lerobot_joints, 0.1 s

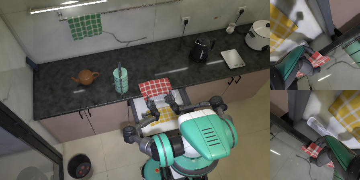R joints 72 25 -115 87 -11 -65 -62, 599 -90 862, 97 -1 26, 26 0 -97, 36, tips 15 21 124, 24 72 125, 6 72 125, -10 41 66, -21 39 59. L joints 56 34 -94 90 -22 -59 -75, 594 115 860, 97 0 26, -26 0 97, 35, tips 15 -22 124, 23 -72 126, 6 -72 126, -10 -40 66, -22 -39 59. Torso joints 298. Base. Camera -283 444 2518, 50 -13 -85, -25 -97 -1
{"right_j1.pos": 71.9, "right_j2.pos": 25.2, "right_j3.pos": -114.9, "right_j4.pos": 87.3, "right_j5.pos": -11.4, "right_j6.pos": -65.2, "right_j7.pos": -62.2, "right_grip.pos": 37, "right_thumb_x.pos": 14.9, "right_thumb_y.pos": 21.4, "right_thumb_z.pos": 124.2, "right_index_x.pos": 23.6, "right_index_y.pos": 72.1, "right_index_z.pos": 125.0, "right_middle_x.pos": 6.1, "right_middle_y.pos": 72.3, "right_middle_z.pos": 125.2, "right_ring_x.pos": -9.8, "right_ring_y.pos": 40.6, "right_ring_z.pos": 65.6, "right_little_x.pos": -21.2, "right_little_y.pos": 38.9, "right_little_z.pos": 59.2, "left_j1.pos": 55.9, "left_j2.pos": 33.6, "left_j3.pos": -94.3, "left_j4.pos": 90.3, "left_j5.pos": -21.8, "left_j6.pos": -59.5, "left_j7.pos": -74.8, "left_grip.pos": 37, "left_thumb_x.pos": 15.3, "left_thumb_y.pos": -21.7, "left_thumb_z.pos": 124.5, "left_index_x.pos": 23.2, "left_index_y.pos": -71.9, "left_index_z.pos": 125.6, "left_middle_x.pos": 6.4, "left_middle_y.pos": -72.5, "left_middle_z.pos": 125.5, "left_ring_x.pos": -10.0, "left_ring_y.pos": -40.4, "left_ring_z.pos": 66.2, "left_little_x.pos": -21.5, "left_little_y.pos": -39.1, "left_little_z.pos": 59.4, "t1.pos": 297.8, "forward.pos": 0.0, "left.pos": 0.0, "turn_left.pos": 0.0}

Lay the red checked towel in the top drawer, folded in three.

{"right_j1.pos": 72.1, "right_j2.pos": 25.8, "right_j3.pos": -114.8, "right_j4.pos": 88.6, "right_j5.pos": -11.3, "right_j6.pos": -65.9, "right_j7.pos": -62.4, "right_grip.pos": 37, "right_thumb_x.pos": 15.1, "right_thumb_y.pos": 21.7, "right_thumb_z.pos": 124.2, "right_index_x.pos": 23.6, "right_index_y.pos": 72.2, "right_index_z.pos": 125.0, "right_middle_x.pos": 6.1, "right_middle_y.pos": 72.3, "right_middle_z.pos": 125.2, "right_ring_x.pos": -9.9, "right_ring_y.pos": 40.7, "right_ring_z.pos": 65.4, "right_little_x.pos": -21.0, "right_little_y.pos": 38.9, "right_little_z.pos": 59.2, "left_j1.pos": 55.7, "left_j2.pos": 34.3, "left_j3.pos": -94.2, "left_j4.pos": 91.8, "left_j5.pos": -21.9, "left_j6.pos": -60.3, "left_j7.pos": -75.1, "left_grip.pos": 37, "left_thumb_x.pos": 15.4, "left_thumb_y.pos": -21.5, "left_thumb_z.pos": 124.5, "left_index_x.pos": 23.2, "left_index_y.pos": -72.0, "left_index_z.pos": 125.5, "left_middle_x.pos": 6.3, "left_middle_y.pos": -72.5, "left_middle_z.pos": 125.5, "left_ring_x.pos": -10.1, "left_ring_y.pos": -40.5, "left_ring_z.pos": 66.4, "left_little_x.pos": -21.3, "left_little_y.pos": -39.1, "left_little_z.pos": 59.4, "t1.pos": 297.8, "forward.pos": 0.0, "left.pos": 0.1, "turn_left.pos": 0.0}
